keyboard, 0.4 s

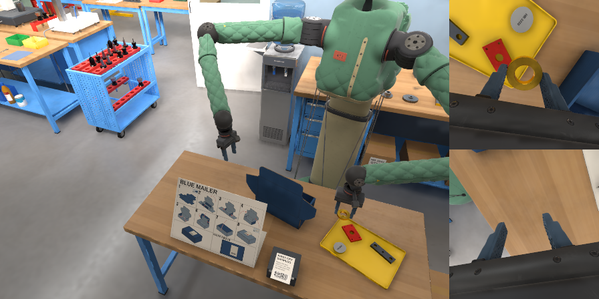R -10 984 1102, 13 99 -9, -61 0 -79, 58. L 487 1068 787, -6 99 -13, -91 0 41, 53. Base. Camera 1212, -3 65 76, 100 4 0

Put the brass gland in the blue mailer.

R> a1 L> a85 r2 w75 e5 x10
